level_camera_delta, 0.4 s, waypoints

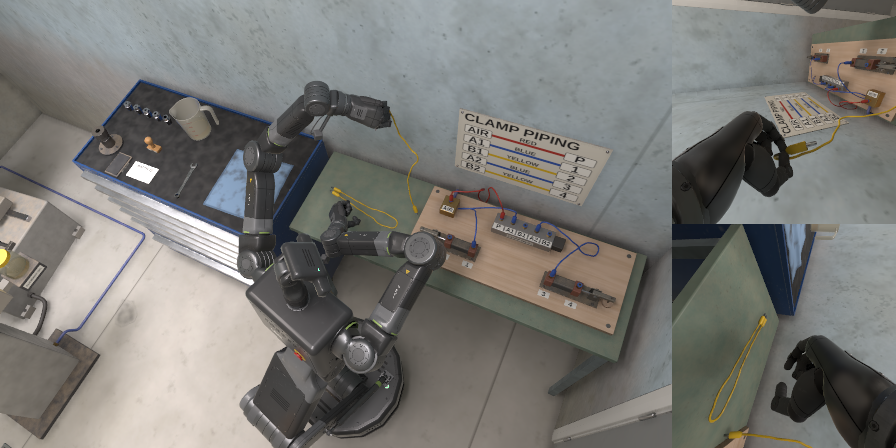R -183 1474 818, 62 62 49, -62 0 78, 11, tips 18 28 106, 17 66 108, 7 44 74, -10 40 66, -21 39 60. L -41 1103 926, 51 64 57, -74 0 67, 0, tips 17 -39 106, 19 -52 109, 6 -45 62, -10 -43 56, -22 -42 50. Base. Camera 1594, -15 87 46, 99 16 0

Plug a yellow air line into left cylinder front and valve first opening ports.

R500500500500500500501t500500500i500501500m500500500r500500499l501500499 L500500500500500500500t501489494i502512492m500501501r500500500l501501501 B500500500
